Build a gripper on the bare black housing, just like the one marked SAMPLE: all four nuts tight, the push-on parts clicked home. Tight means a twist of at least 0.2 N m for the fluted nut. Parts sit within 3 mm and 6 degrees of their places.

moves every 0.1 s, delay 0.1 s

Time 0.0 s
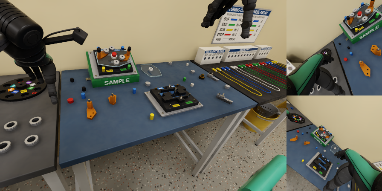C536 R550511346501600500451500587096t515488623i521606624m504606625r487607622l472604602e605525289 L437562335500600500549500413096t515512623i521394624m504394625r487393622l472396602e408553249 E469526

hold
B501497501
B502489502
B504478504
L503500502 B507467506
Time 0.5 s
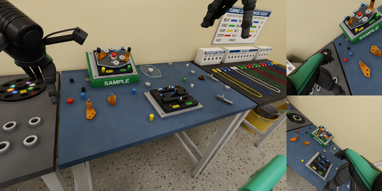C535 R550510347501600500451500587096t515488623i521606624m504606625r487607622l472604602e606526289 L437562336500600500549500413096t515512623i521394624m504394625r487393622l472396602e408553249 E469526

B509456509
B511448511
B512442512
B513438512
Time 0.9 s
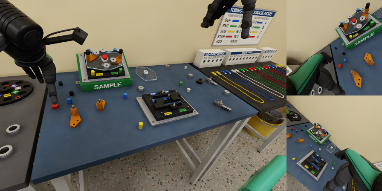C536 R550511347501600500451500587096t515488623i521606624m504606625r487607622l472604602e603526287 L437562335500600500549500413096t515512623i521394624m504394625r487393622l472396602e406553248 E469526

B513435513
B514434513
B513436513
B512441512
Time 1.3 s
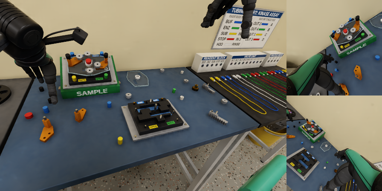C536 R550511347500600500451500587096t515488623i521606624m504606625r487607622l472604602e603526287 L437562335500600500549500413096t515512623i521394624m504394625r487393622l472396602e405553247 E469526

B511448510
B510456508
B507465507
R498498498 B504476505
